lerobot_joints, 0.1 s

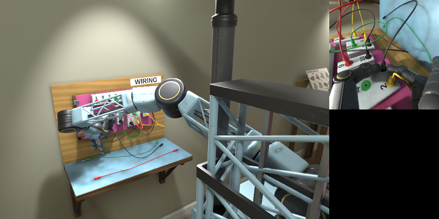R joints -97 67 51 59 -107 99 -50, -164 894 906, 76 46 -45, -50 -1 -87, 16, tips 0 -21 158, 30 124 157, 0 19 160, -30 125 156. Torso joints 334. Base. Camera -479 -199 1342, 49 82 -29, 86 -52 -1
{"j1.pos": -97.3, "j2.pos": 67.3, "j3.pos": 51.3, "j4.pos": 59.4, "j5.pos": -106.8, "j6.pos": 99.4, "j7.pos": -50.2, "grip.pos": 10, "thumb_x.pos": 0.0, "thumb_y.pos": -20.6, "thumb_z.pos": 157.7, "index_x.pos": 30.3, "index_y.pos": 124.0, "index_z.pos": 157.4, "middle_x.pos": 0.0, "middle_y.pos": 18.7, "middle_z.pos": 159.9, "ring_x.pos": -30.3, "ring_y.pos": 125.3, "ring_z.pos": 156.2, "t1.pos": 334.5, "forward.pos": 0.0, "left.pos": 0.0, "turn_left.pos": 0.0}

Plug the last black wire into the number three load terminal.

{"j1.pos": -96.4, "j2.pos": 66.6, "j3.pos": 51.5, "j4.pos": 61.6, "j5.pos": -106.4, "j6.pos": 99.6, "j7.pos": -49.0, "grip.pos": 10, "thumb_x.pos": 0.0, "thumb_y.pos": -20.4, "thumb_z.pos": 157.8, "index_x.pos": 30.3, "index_y.pos": 124.3, "index_z.pos": 157.1, "middle_x.pos": 0.0, "middle_y.pos": 18.7, "middle_z.pos": 160.1, "ring_x.pos": -30.3, "ring_y.pos": 124.7, "ring_z.pos": 156.7, "t1.pos": 334.5, "forward.pos": -0.1, "left.pos": 0.0, "turn_left.pos": 0.0}
